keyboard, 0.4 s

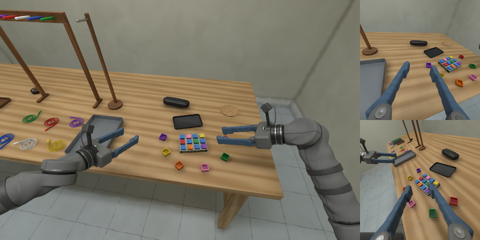R 166 481 416, -80 46 38, 49 14 86, 46. L -204 499 427, 46 37 81, 86 4 -50, 60. Camera 631, 0 69 72, 100 0 0

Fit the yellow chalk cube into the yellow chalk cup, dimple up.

R> a35 f43 w58 k3 e5 l8 L> d76 f38 w5 k6 q11 j3
